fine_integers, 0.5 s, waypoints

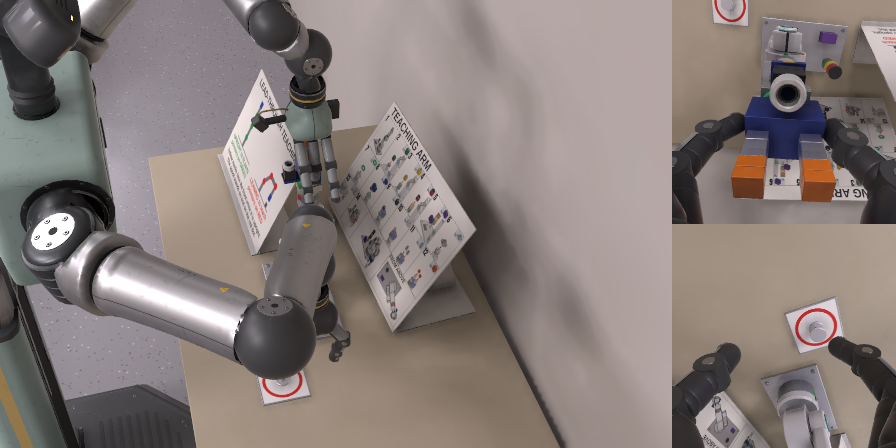R 416 -247 199, 0 0 -100, -96 28 0, 65, tips 0 -42 145, 23 102 130, 0 41 146, -23 101 131. L 474 -13 425, 0 0 -100, 1 100 0, 55, tips 0 37 145, 23 -102 129, 0 -36 147, -23 -102 129. Base. Camera 171 -1122 1432, 22 67 -71, 96 -28 3
41632,-24721,19922,-18766,25154,38,6538,0,-4212,14462,2303,10215,12965,0,4096,14617,-2303,10106,13062,47369,-1289,42510,196,31371,4,5532,0,3734,14520,2303,-10244,12901,0,-3567,14673,-2303,-10208,12935,0,0,0

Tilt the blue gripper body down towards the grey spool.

41636,-24723,19919,-18766,25153,38,6601,0,-4251,14462,2303,10248,12954,0,4135,14619,-2303,10351,12901,47373,-1291,42515,196,31371,6,3125,0,1382,13940,2303,-9634,13411,0,-148,13600,-2303,-9608,13435,12,13,-2
